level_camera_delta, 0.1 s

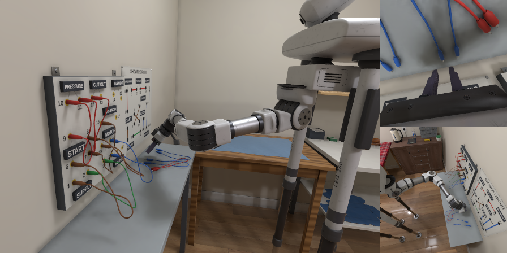R -186 387 1018, -58 81 7, -13 -1 -99, 26. Base. Camera 1247, 1 24 97, 100 -6 0

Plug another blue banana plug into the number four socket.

R502506499500499500500 B500500500
